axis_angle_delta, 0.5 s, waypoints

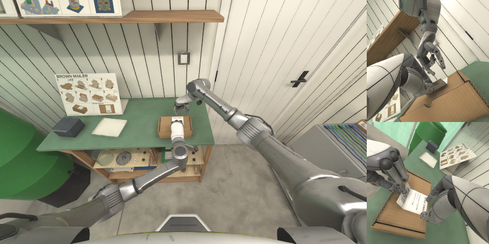R 716 12 123, -1 0 -100, 14 99 0, 18, tips 15 27 135, 16 75 135, 7 47 80, -11 44 71. L 637 32 105, 76 12 -64, -64 -10 -77, 0, tips 17 -42 134, 18 -54 135, 7 -49 68, -11 -47 60. Base. Head 0 48. Camera 135 0 695, 67 0 -75, 0 -100 0

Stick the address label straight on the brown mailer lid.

right position: -0.2 3.0 -1.0; rotation: -0.03 -0.33 0.94 1.2; gripper: 1.8; thumb: 0.0 0.1 0.0; index: 0.0 0.0 0.0; middle: 0.0 0.0 0.0; ring: 0.0 0.0 0.0
left position: -0.2 0.1 -0.8; rotation: -0.13 0.98 -0.16 0.1; thumb: -0.5 -1.4 -0.5; index: 0.2 1.2 -0.5; middle: 0.0 0.1 0.1; ring: 0.0 0.0 0.0
base: 0.0 0.0 0.0
